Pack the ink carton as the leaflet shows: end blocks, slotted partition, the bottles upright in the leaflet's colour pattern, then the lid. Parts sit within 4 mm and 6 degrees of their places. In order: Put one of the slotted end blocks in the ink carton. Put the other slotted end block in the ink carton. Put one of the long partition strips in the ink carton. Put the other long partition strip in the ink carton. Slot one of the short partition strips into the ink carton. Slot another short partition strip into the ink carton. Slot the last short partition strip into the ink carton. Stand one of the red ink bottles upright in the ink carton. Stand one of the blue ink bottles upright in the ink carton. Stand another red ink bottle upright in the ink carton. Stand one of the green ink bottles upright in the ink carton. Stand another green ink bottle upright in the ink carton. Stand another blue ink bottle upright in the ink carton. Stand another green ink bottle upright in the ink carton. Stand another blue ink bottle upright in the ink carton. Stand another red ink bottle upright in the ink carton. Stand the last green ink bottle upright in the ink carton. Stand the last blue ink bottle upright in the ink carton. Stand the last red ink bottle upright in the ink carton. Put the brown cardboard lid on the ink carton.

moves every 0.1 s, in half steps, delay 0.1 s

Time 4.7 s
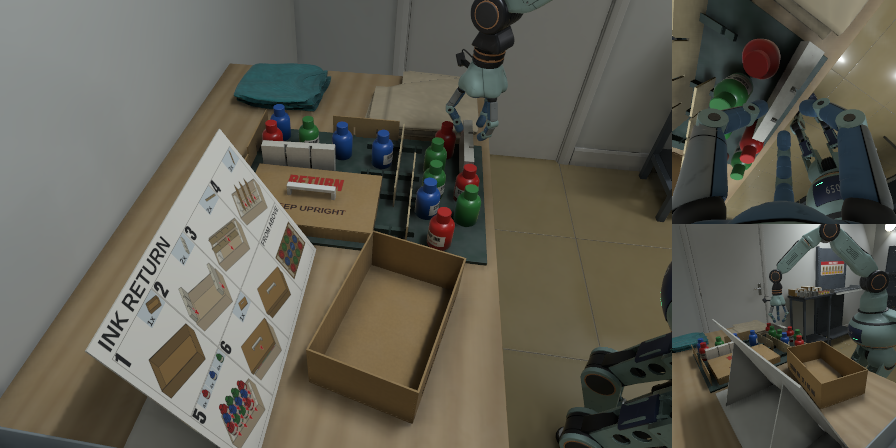C544 R570653489500600501599501484042t500471646i525514647m475514647e620538439

R500538500t500510500i496497500m505497500
R500528500
R500516500t500505500i495498500m505497500
Rt500499500i495498500m505497500
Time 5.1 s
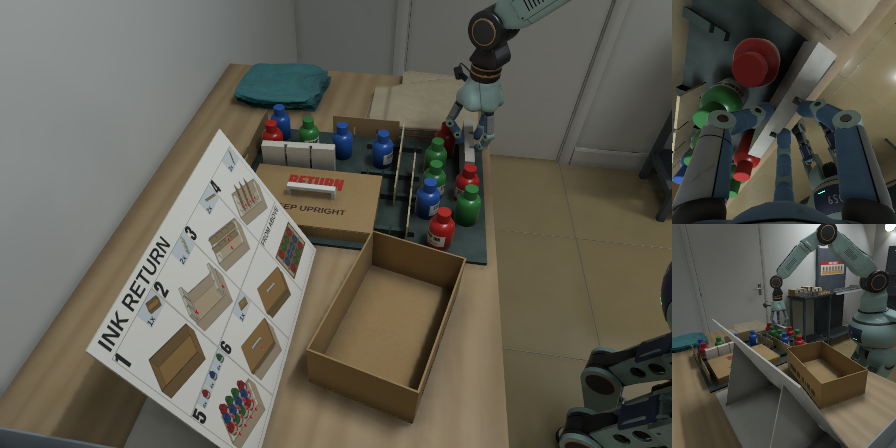C544 R570660489500600501599501484031t500478647i521512647m480512647e617541441

Rt500501500i498498500m501499500
Rt500506498i496497498m503498498
Rt500510496i493496496m506496496
R500484500t500511496i491494495m509494495
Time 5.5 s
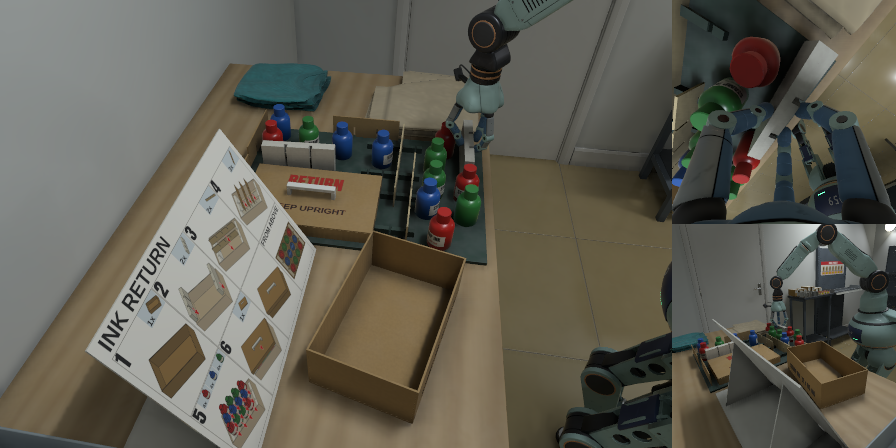C544 R570660489500600501599501484026t500479646i517511646m482511646e617541441

R500456500m508493496
R499424498i495493497
R499398496m505493497
R489394473500494500500m504493498
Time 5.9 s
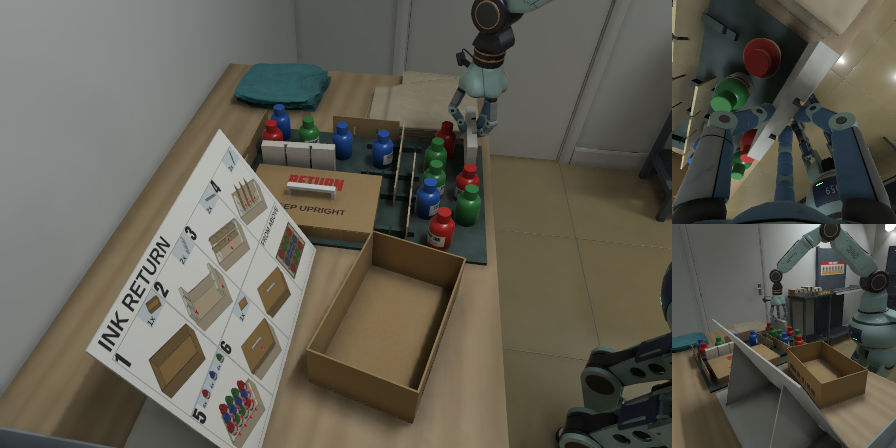C544 R570645489499600501599501484022t500479647i515511645m485511645e622535436

R474408443500488500500i494494497m507494497
R459442414498482501500
R452474395497478499500
R450494389497478499500
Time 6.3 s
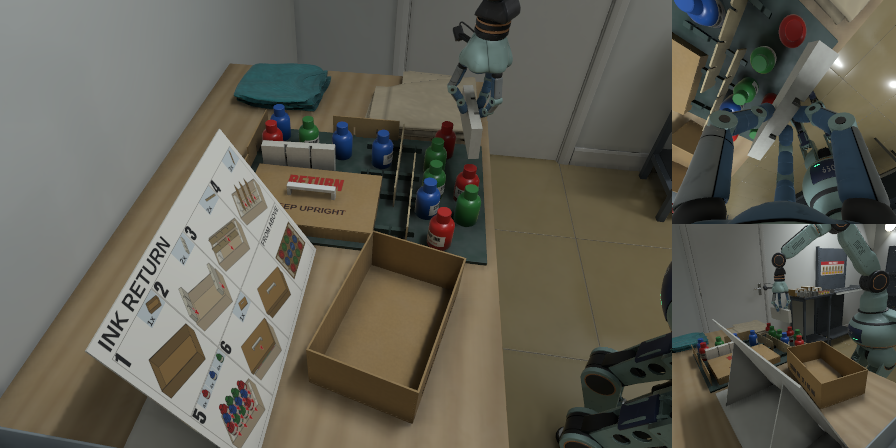C544 R564632475499600501600502494021t500479647i514511645m487511645e625528428

R451500386498478501500m504494497
R449500387498476501500
R449500387497476502500
R448500386497476502500
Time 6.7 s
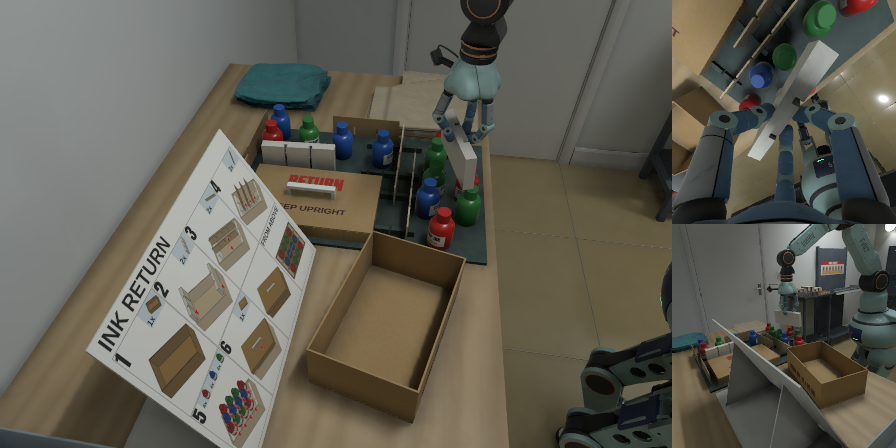C544 R551632447498600500599502514021t500479647i514511645m487511645e621526416

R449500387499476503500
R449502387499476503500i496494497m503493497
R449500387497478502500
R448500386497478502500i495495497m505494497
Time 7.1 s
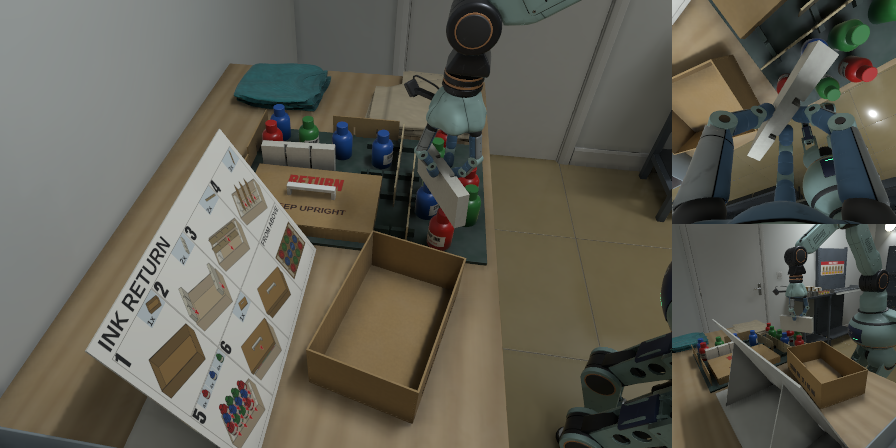C544 R539632423497600499595503531021t500479647i514510644m487510644e616527407

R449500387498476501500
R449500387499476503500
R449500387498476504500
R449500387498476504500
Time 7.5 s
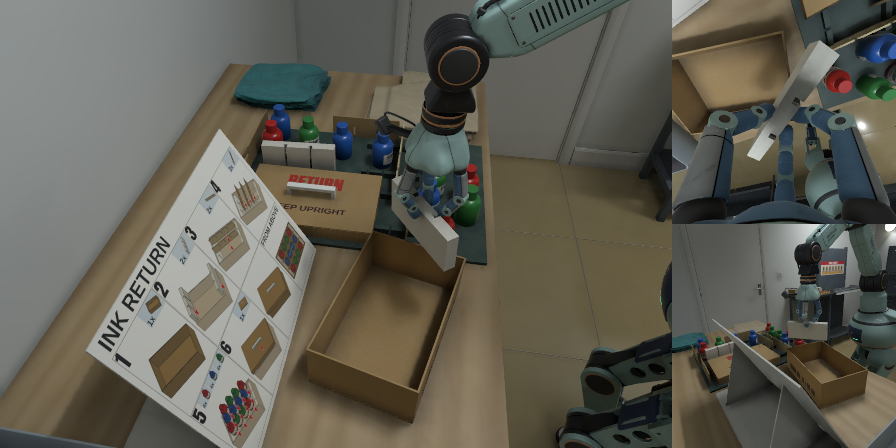C544 R528632398496600498588505548019t500479647i512511644m488510644e609531398

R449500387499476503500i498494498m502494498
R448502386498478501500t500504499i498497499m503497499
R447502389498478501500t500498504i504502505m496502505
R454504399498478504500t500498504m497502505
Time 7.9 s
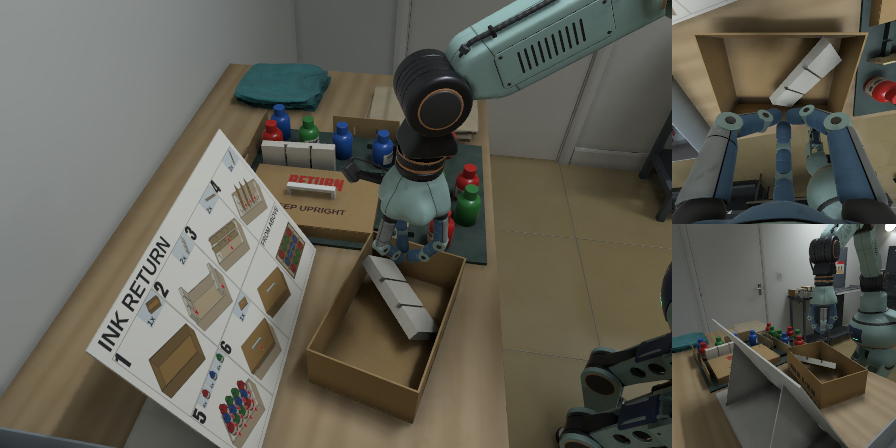C544 R517632373496600497578505562006t500489644i510505643m491505643e600539387

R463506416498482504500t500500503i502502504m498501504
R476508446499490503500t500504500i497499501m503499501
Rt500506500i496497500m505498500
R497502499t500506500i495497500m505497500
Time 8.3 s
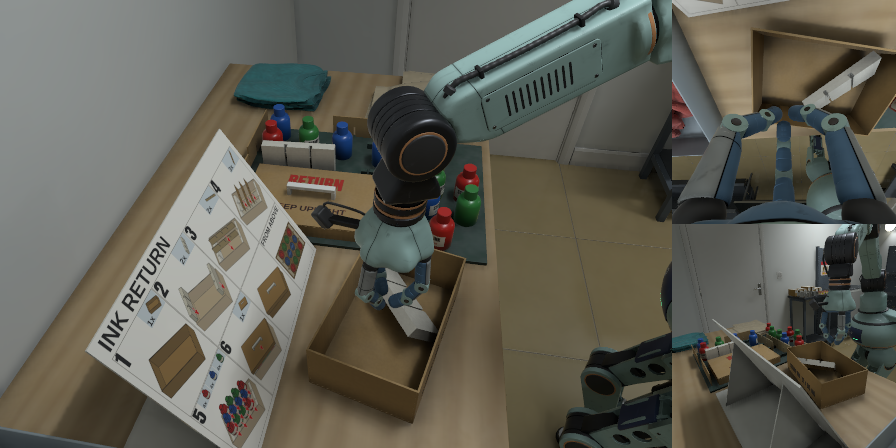C544 R511633360494600497572506569006t500491647i511506647m490506647e596545381

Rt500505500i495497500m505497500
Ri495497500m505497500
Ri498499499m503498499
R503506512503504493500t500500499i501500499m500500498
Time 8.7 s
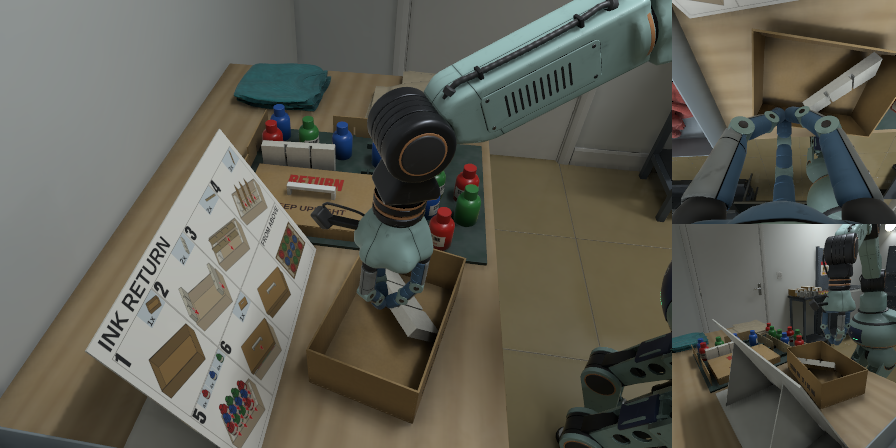C544 R511633361494600496572507569000t500493648i508505648m493504648e596545382

R508518533508512483500t500489500i509505500m491505499
R512536562517524472500t500481499i517510499m482510499
R516550585527532461500t500478499i519511499m480511499
R519554590527534458500t500483499
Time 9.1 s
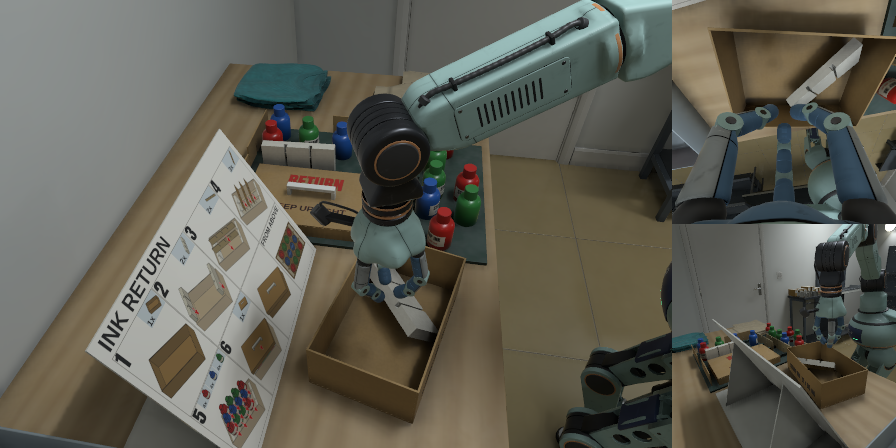C544 R514640373514599507581484556032t500476647i521512647m479512647e588556383

R519550579526530463500i508504500
R513540556521520474500
R508528531513510487500t500499500
R503518512507504496500
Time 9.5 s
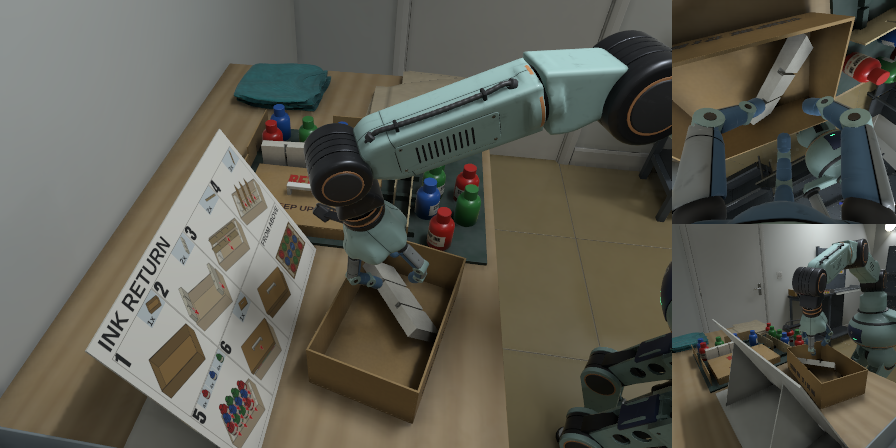C544 R518649386535592517584461539050t500467647i528516646m472516646e581572385

R502510503503502498500
hold
hold
hold
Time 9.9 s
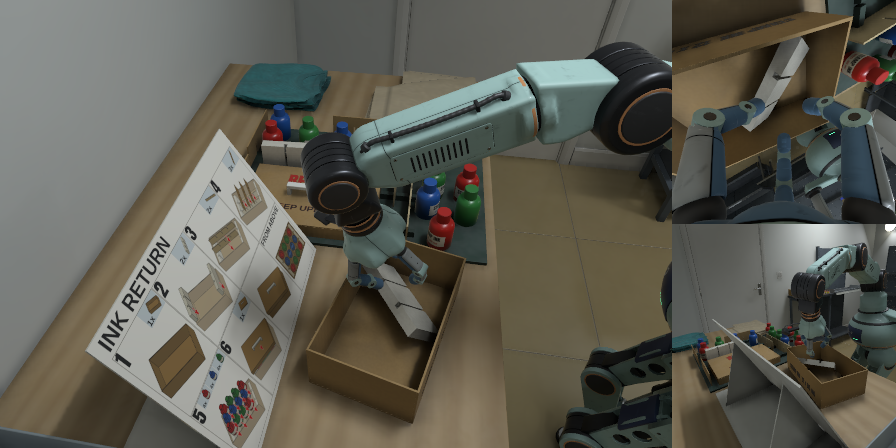C544 R518650387536591518584460537050t500467647i529516646m472516646e580574385

R497518499
R496538498497500499500
R496550498
R497548499
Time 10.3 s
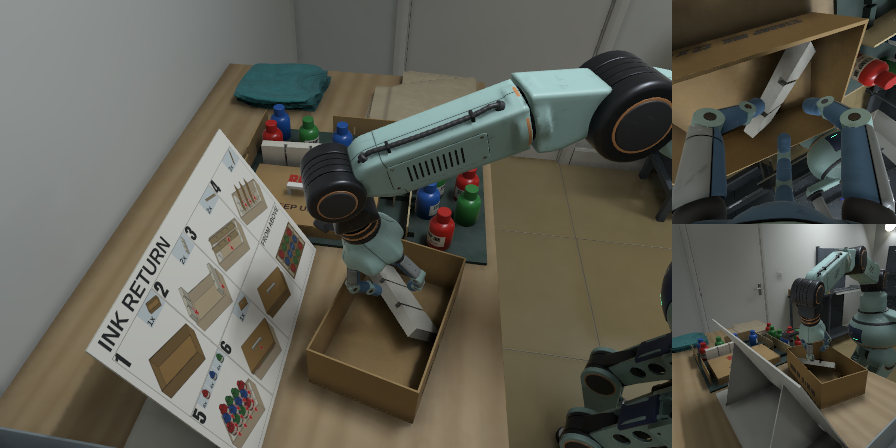C544 R518657386537592517583460538050t500467647i529516646m472516646e579578385

R497534499
R500520500
R506514501
R511512505
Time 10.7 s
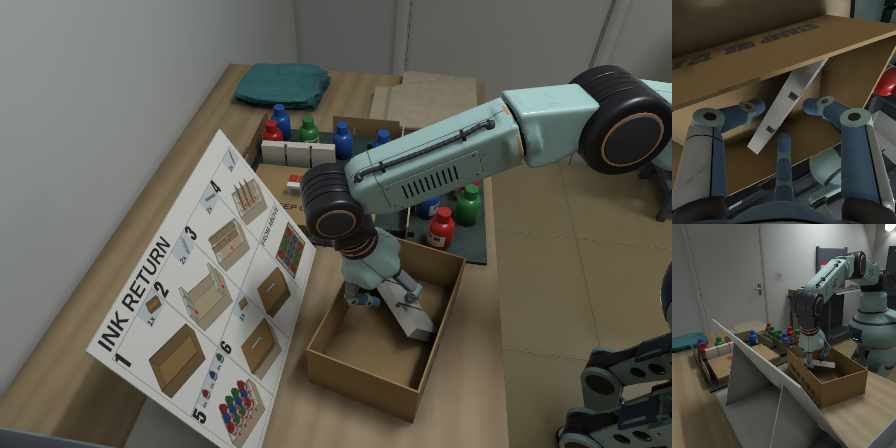C544 R518662387537592517583460538050t500467647i529516646m472516646e578580385

R512512507
R511510505
R507506503
R503502501
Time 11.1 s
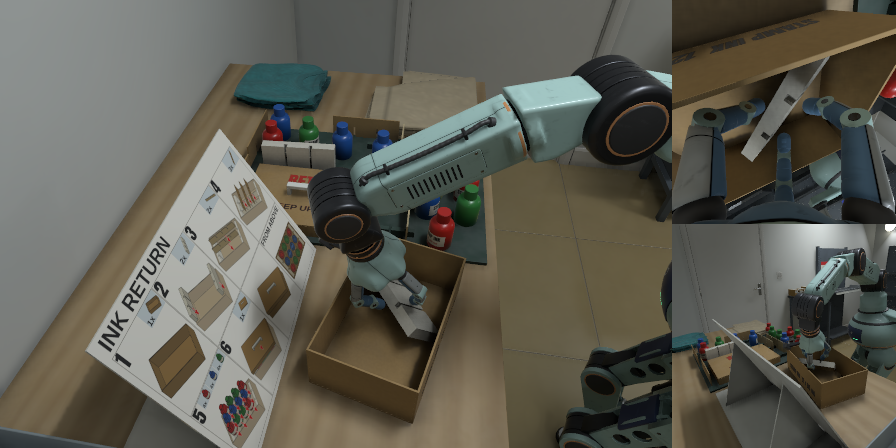C544 R520664388537592516583460538050t500467647i529516646m472516646e579578386

hold
Rt500506500i495498500m504498500
Rt500512500i490494500m509495500
Rt500512500i490494500m509495500
Rt500505500i494497500m509495500
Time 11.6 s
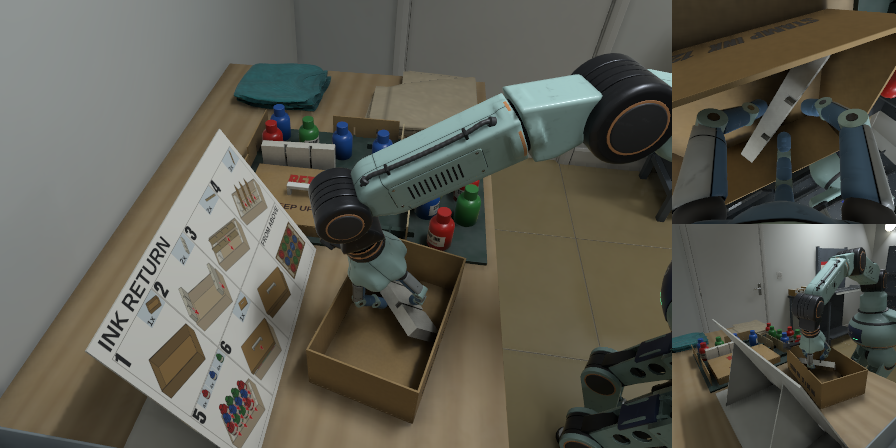C544 R520664388537592516583460538036t500475647i523513647m477514646e579578386

Ri495497500m504498500
Rt500502499i498499499m501499500
Rt500506498i495497498m503498498
Rt500509497i492494496m507495497
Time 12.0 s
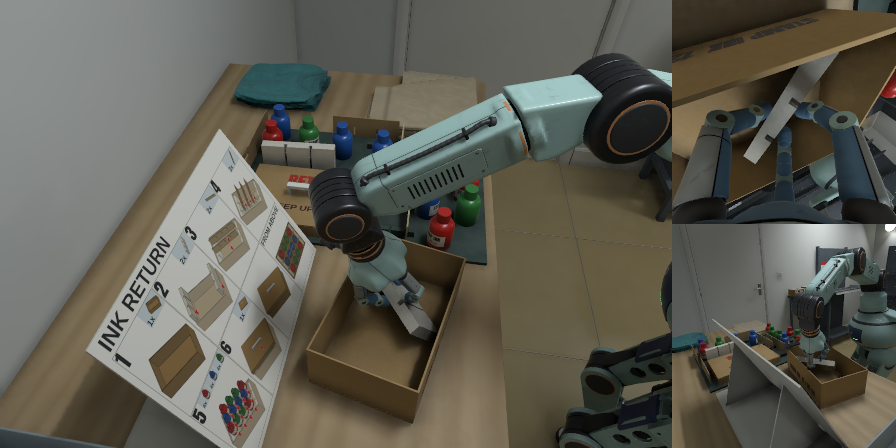C544 R520664388537592516583460538029t500476647i519512647m481512647e579578386

Rt500511496i490493495m510494495
hold
Rt500510496i492492496m507493496
hold
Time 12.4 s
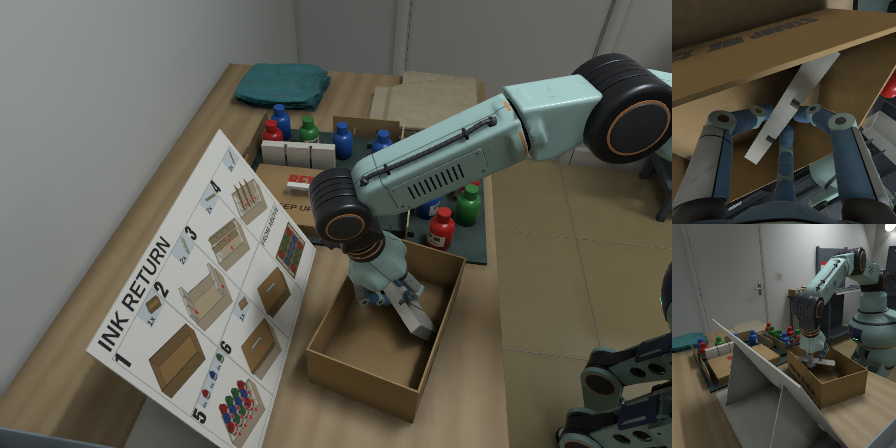C544 R520664388537592517583460538022t500479647i513512645m487512644e579578386

hold
hold
R500500500499502498500
R501494502
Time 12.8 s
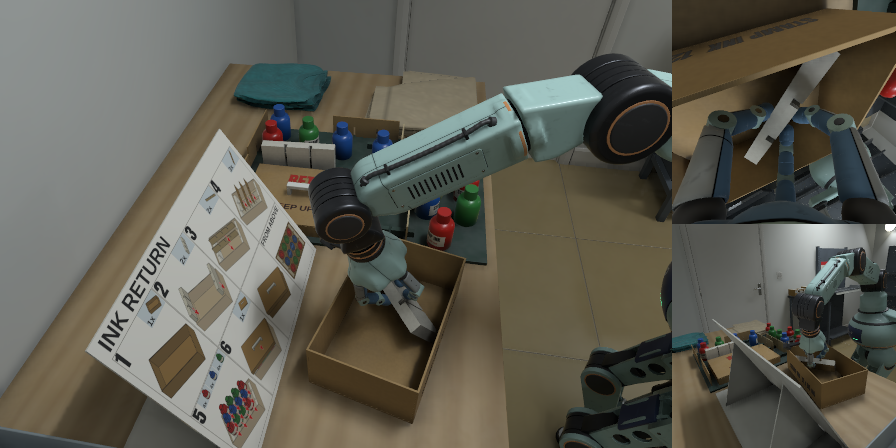C544 R520664388537591516583459537021t500479647i512511645m488511644e579578386

R503484501
R503470501
R503462501
R503458501
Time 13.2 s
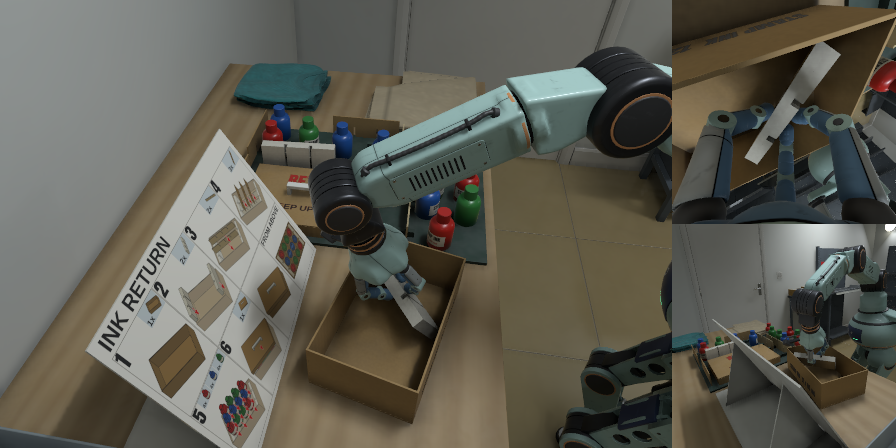C544 R521659388537591516584459537020t500479646i511511645m488511644e580574386

R503462501
R501476502
hold
hold
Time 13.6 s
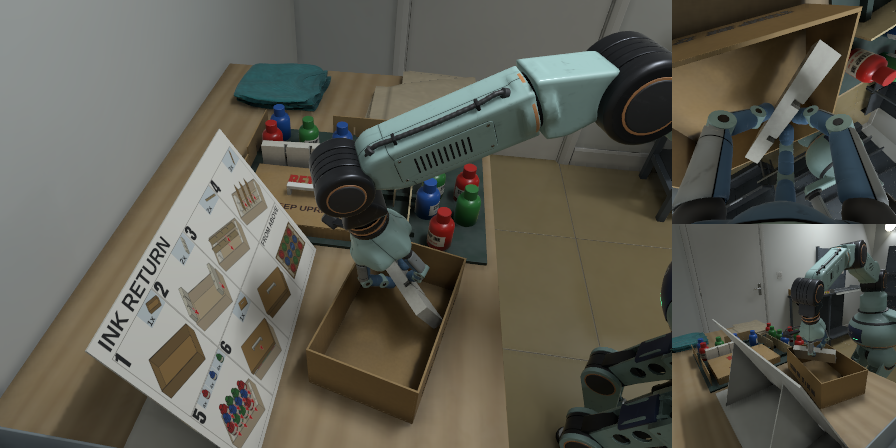C544 R521654388537591516584459537019t500479646i511511645m489511644e581571387

hold
R494500480491498511500
R487500463482494524500
R485498452479492531500
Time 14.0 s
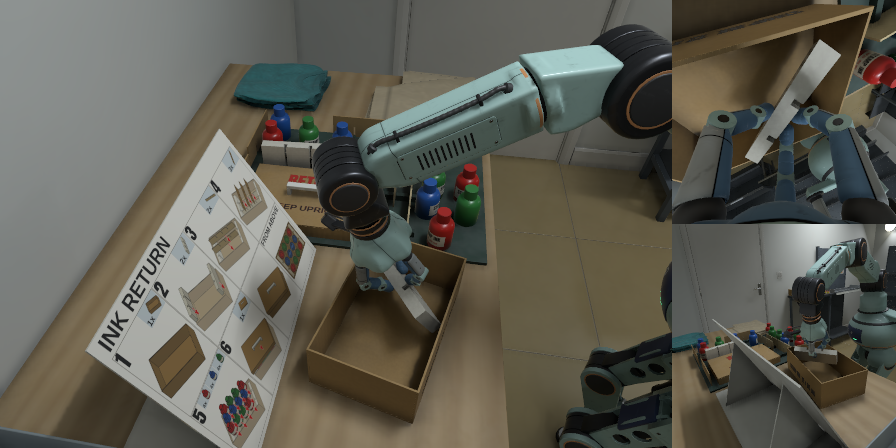C544 R520654385532594512585466540019t500479646i511511645m489511644e582569387

R484500448478490532500
R482502447479486531500
R483502449480482528500
R482500447482480527500
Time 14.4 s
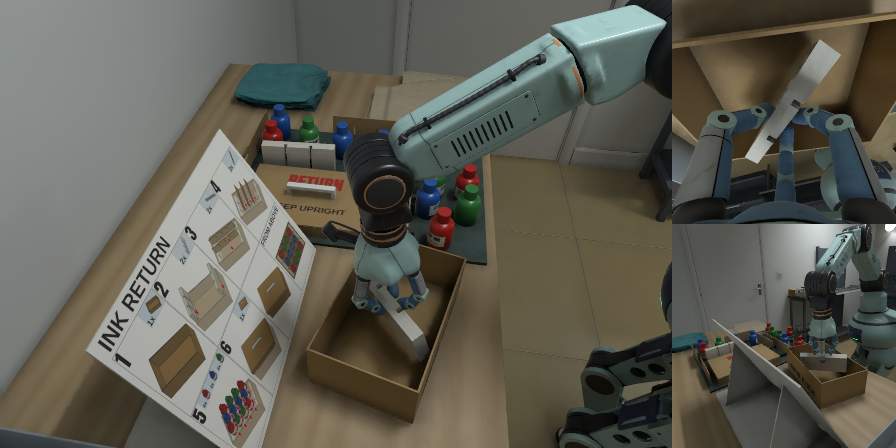C544 R515654372507600498585495553019t500479646i511511645m489511644e589555386

R482500447485478524500
R483502449488476522500
R484502455491478518500
R490502471494484513500
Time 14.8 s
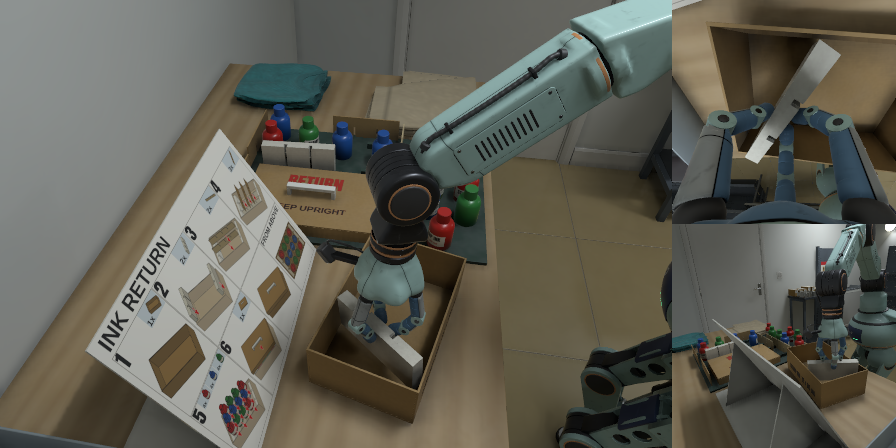C544 R511654361492599489574513566019t500479646i511511645m489511644e591551383

R494500484496492508500
R498500494
hold
hold
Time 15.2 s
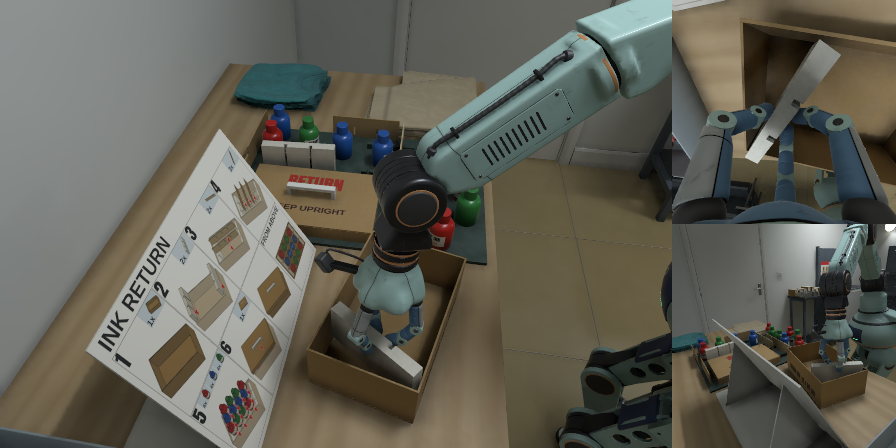C544 R510654359489599487571517568019t500479646i511511645m489511644e592551383

R499504498501488502500
R498508497501476502500
R495512496499466503500
R495516496499462503500
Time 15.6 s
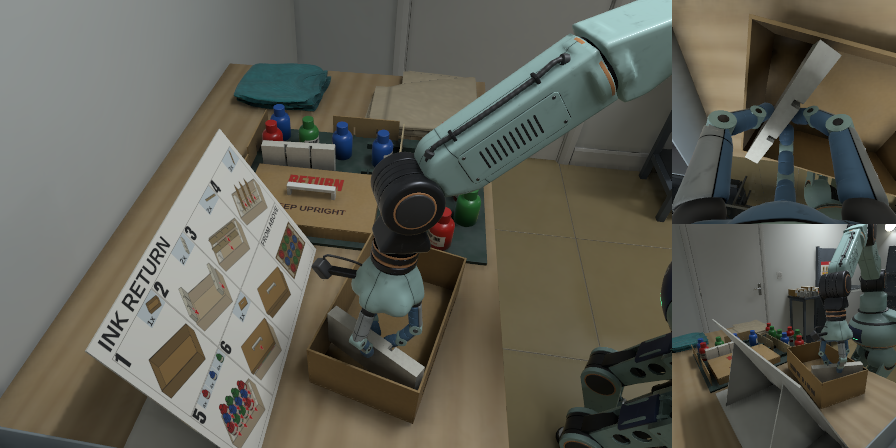C544 R509655358490598486562517576019t500479646i511511645m489511644e591551383

R494514494499462503500
R495514496499466503500
R498522497499480503500
R499528498498492501500i496494497m503495498
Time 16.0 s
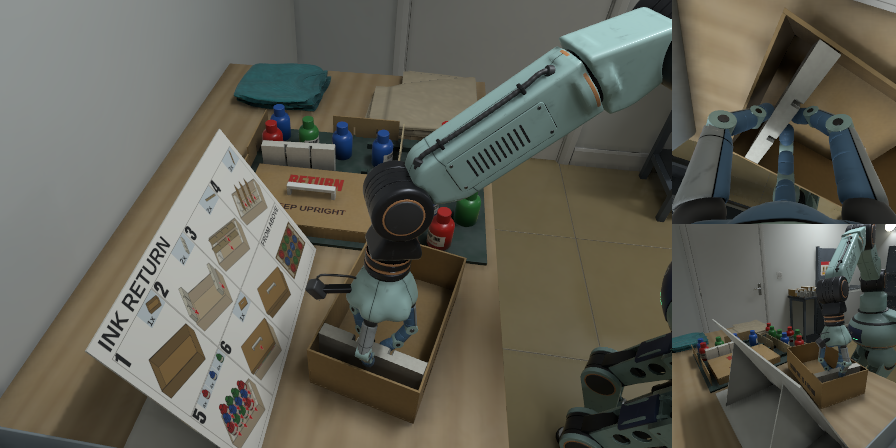C544 R508660357491598483539519590019t500479646i511511645m489511644e589555383

R499524498500498500500t500506497i500496498m500497499
R500514500t500500499i506500500m494500501
Rt500496500i510502502m490502502
Rt500495501i511502503m489502503
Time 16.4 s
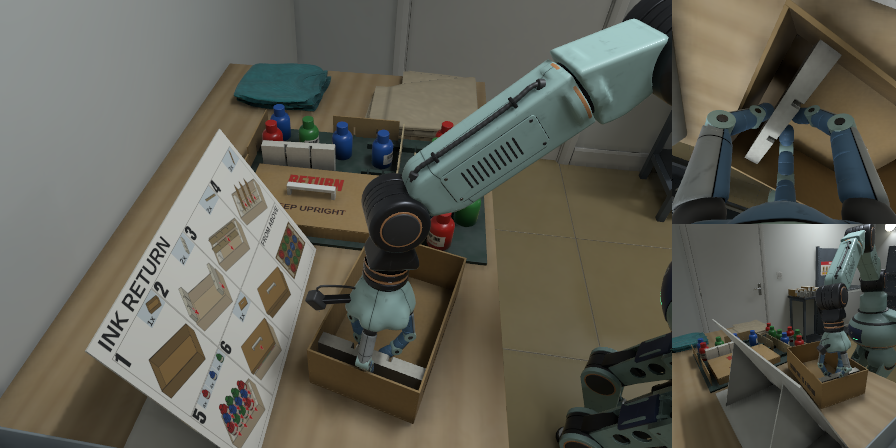C544 R508663357492598483538519590025t500477646i515512645m485511645e588557382

Ri510502502m490502502
Rt500497500i504501501m496501501
Rt500498500i501500500
Rm501500500
Rt500501500i499500500
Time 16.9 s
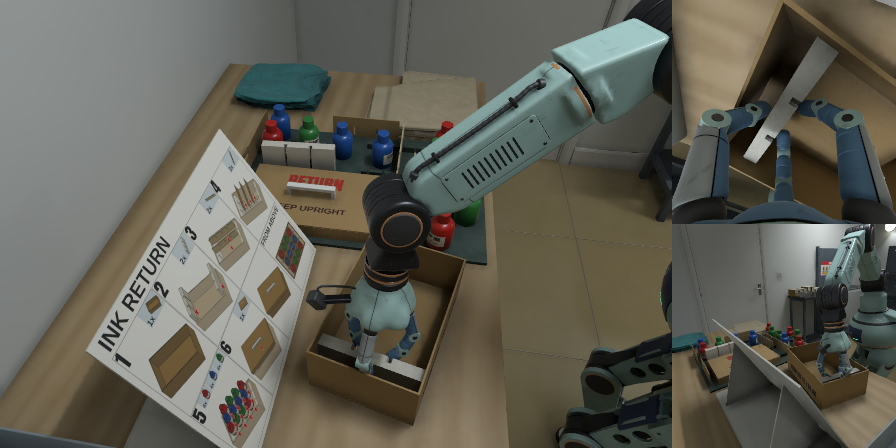C544 R508663357492598483538519590038t500473647i523513647m477513647e588557382

R500490500t500499500i501501500m499501500
R499464503m499501500
R503440508t500499500
R508426519
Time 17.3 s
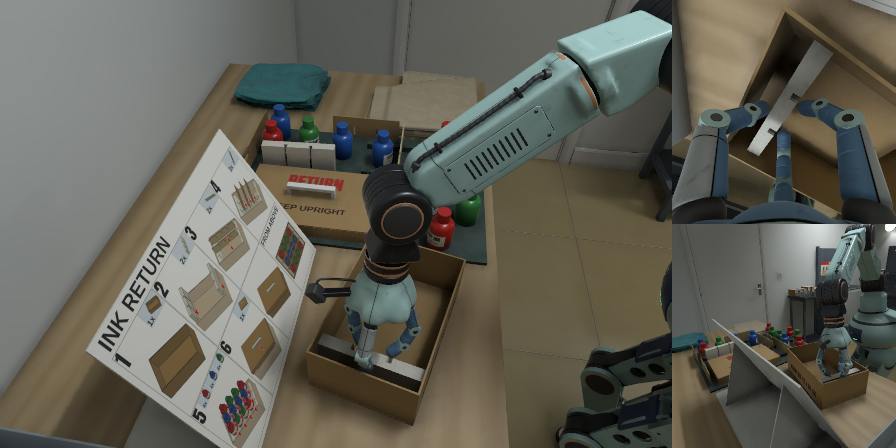C544 R508656358491598483538519590040t500472647i524514647m476514647e590554383

R514432539502502499500t500499500i501501500m499501500
R522460565503502498500
R530484588503502498500
R536496608505504497500
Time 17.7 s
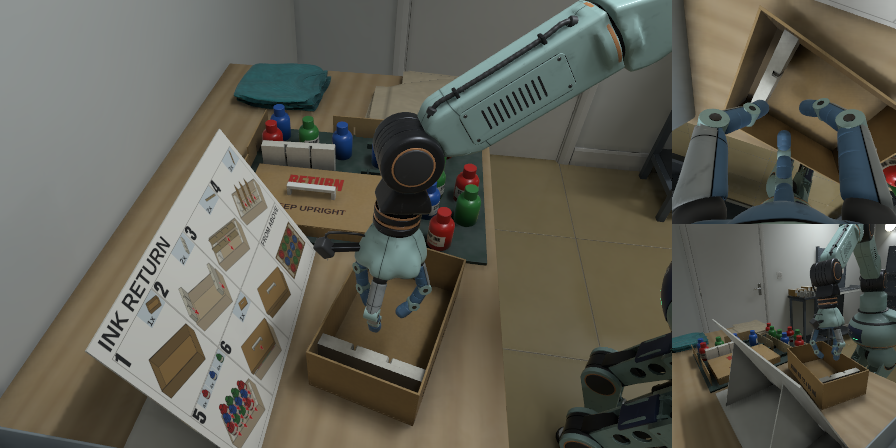C544 R513646371492599485540517590042t500471647i525515647m475514647e595545390

R540498618505504497500
R541500622505504497500
R541500619507504496500
R542500621507504496500
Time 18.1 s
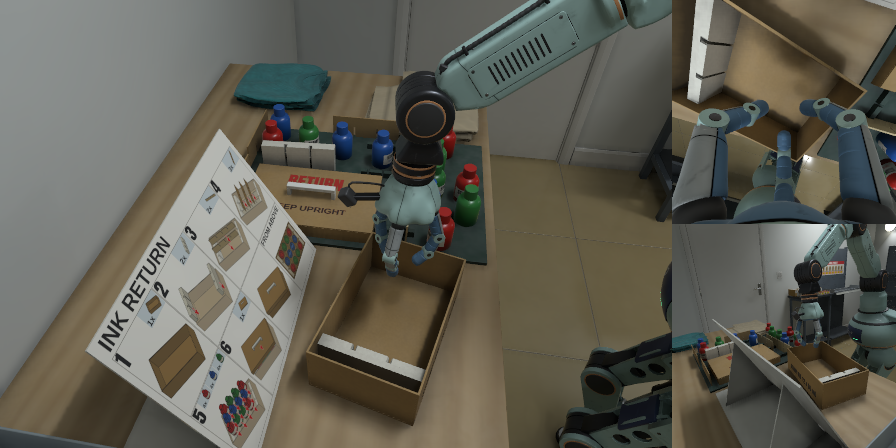C544 R522646397493599489543513589042t500471647i525515647m475515647e601539401

R541500622505504497500
R541500622505504497500
R539500620507504496500
R541500619507504496500
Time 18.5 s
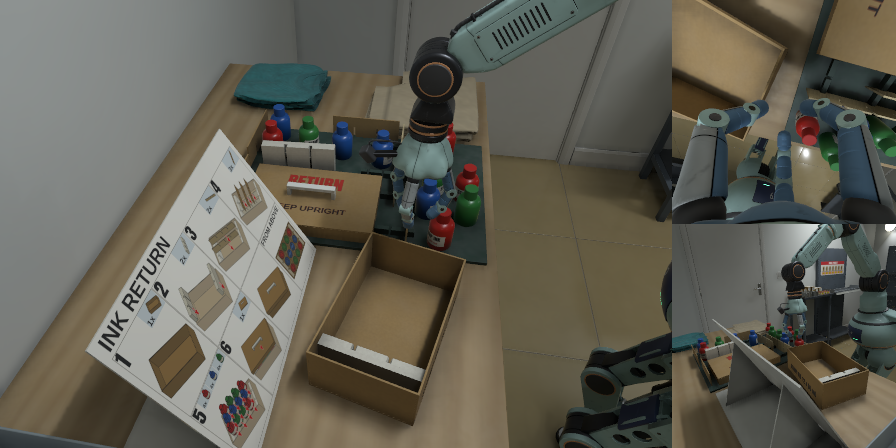C544 R531646424495600493546509588042t500471647i525515647m475515647e606536411

R541500619507504496500
R539500620506504498500
R541500622506504498500
R540500618507504496500
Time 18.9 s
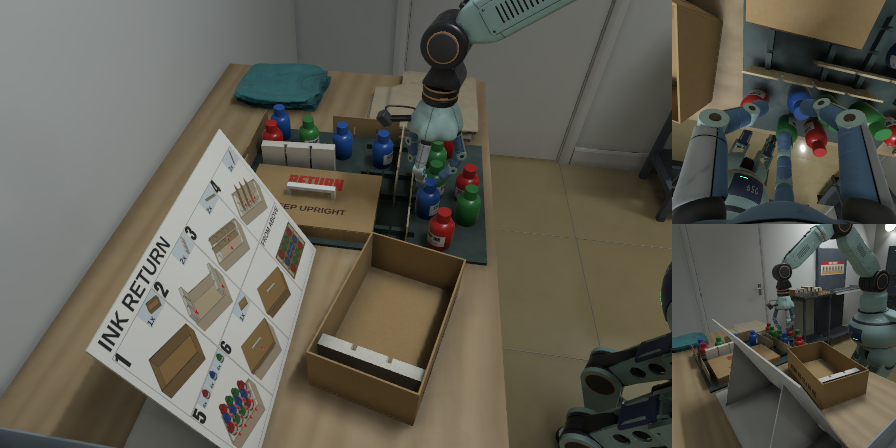C544 R540646450497600496549505587042t500471647i525515647m475515647e609537421

R535500606
R527502580504502499500
R517500554504502499500
R508500523
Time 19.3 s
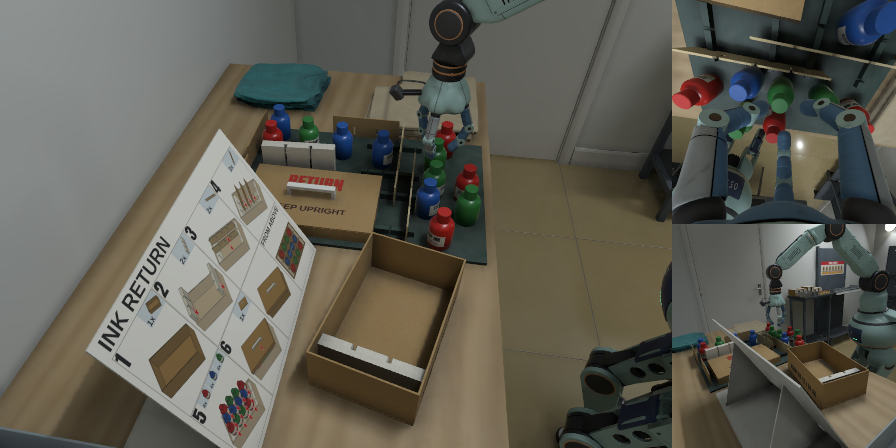C544 R547646468498600499550502586042t500471647i525515647m475515647e611539429

R502500506
hold
hold
B501499501
B506496505
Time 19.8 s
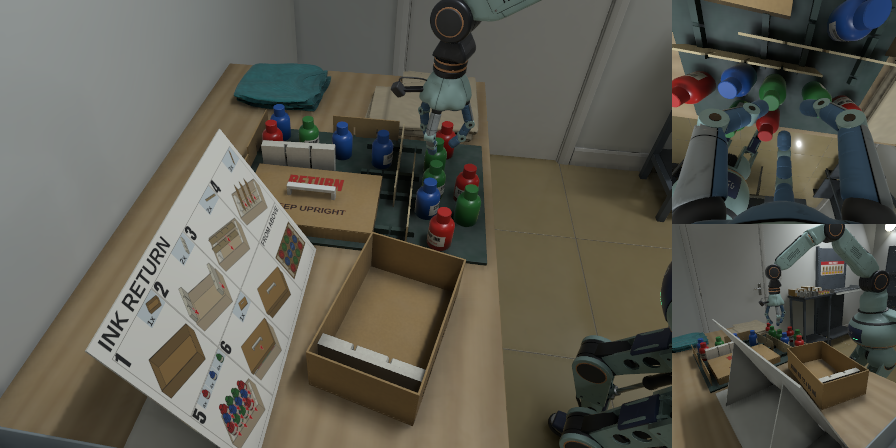C544 R547646469499600500550501586042t500471647i525515647m475515647e611539429

B515491511
B524485518
B532480524
B539476530
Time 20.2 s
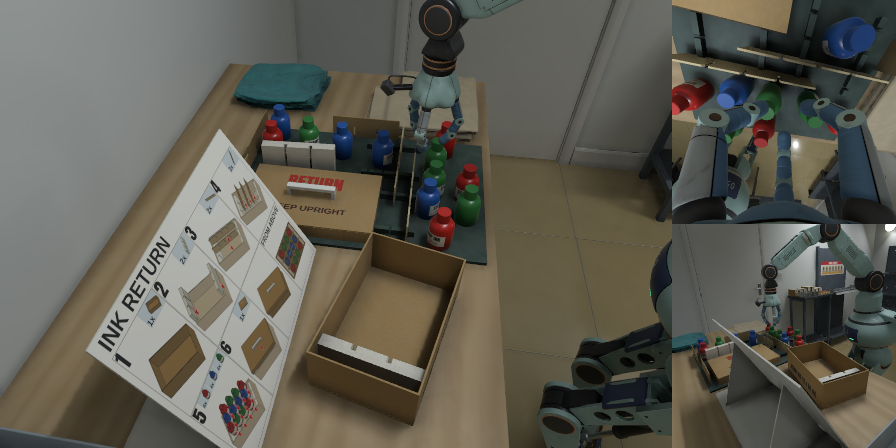C544 R539646473499600500546501589042t500471647i525515647m475515647e605539436

B546473534
B551470538
B555468541
B557466543
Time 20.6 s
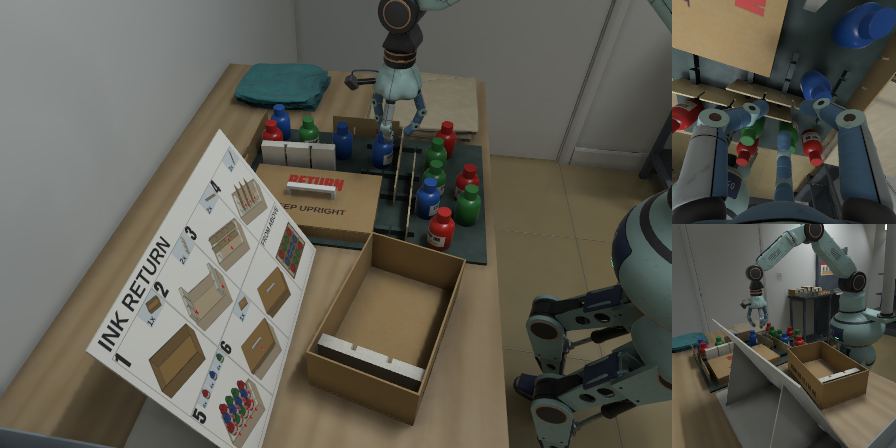C544 R520646481499600500536501593042t500471647i525515647m475515647e589539452

B557466543
B556467542
B555468541
B551469539
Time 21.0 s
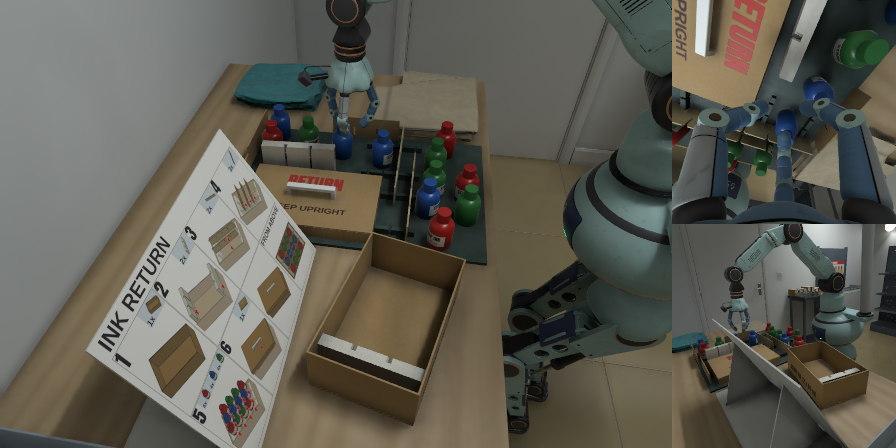C544 R497646487499600499523501597042t500471647i525515647m475515647e570539467

B547472536
B541475531
B534480525
B526484520
